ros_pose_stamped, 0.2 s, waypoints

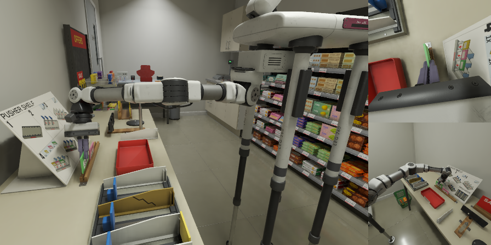R 893 99 55, -4 39 -92, 100 9 -1, 3. Base. Camera 655 819 404, -17 -94 -30, -98 17 3
pose: {position: {x: 0.8930, y: 0.0988, z: 0.0546}, orientation: {x: -0.660, y: -0.724, z: -0.133, w: 0.150}}
gripper: {position: 0.0029}
base: {forward: 0.0000, left: 0.0000, turn_left: 0.000}

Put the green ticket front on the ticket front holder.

pose: {position: {x: 0.8939, y: 0.0983, z: 0.0420}, orientation: {x: -0.660, y: -0.724, z: -0.132, w: 0.150}}
gripper: {position: 0.0000}
base: {forward: 0.0000, left: -0.0003, turn_left: 0.000}
